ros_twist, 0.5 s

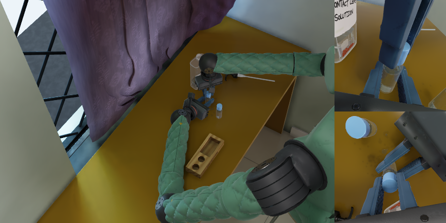R 775 -90 79, 0 0 -100, 29 96 0, 22. L 775 -93 33, 22 -92 -31, -97 -23 0, 24. Base. Camera -254 763 1860, 49 -30 -82, -58 -81 -5

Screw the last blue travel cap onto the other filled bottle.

right_twist: {linear: {x: -0.001, y: 0.001, z: 0.000}, angular: {x: 0.00, y: 0.00, z: -2.07}}
right_gripper: {position: 0.000}
left_twist: {linear: {x: 0.000, y: 0.000, z: 0.000}, angular: {x: 0.00, y: 0.00, z: 0.00}}
left_gripper: {position: 0.000}
cmd_vel: {linear: {x: 0.000, y: 0.000}, angular: {z: 0.000}}
